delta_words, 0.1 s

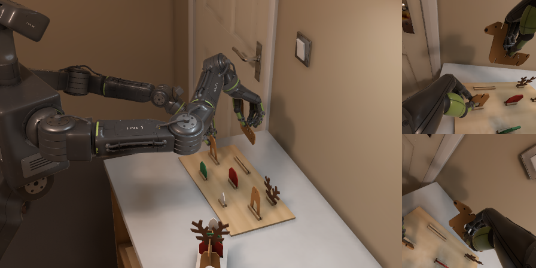R 146 963 1585, 3 97 -23, 90 7 42, 0, tips 17 44 123, 22 58 124, 3 56 121, -12 66 122, -28 68 109. L 38 1079 1659, 33 68 -65, -88 -3 -48, 0, tips 15 -40 124, 17 -53 126, 6 -44 72, -10 -40 63, -21 -39 57. Base. Camera 1947, 0 53 84, 100 -1 0

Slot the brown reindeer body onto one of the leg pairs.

R right 0t501515493i499493497m501495497r500500500l500500500 L up 22 tipaway 0t501494498i501507497m500500497r500500497l501500498
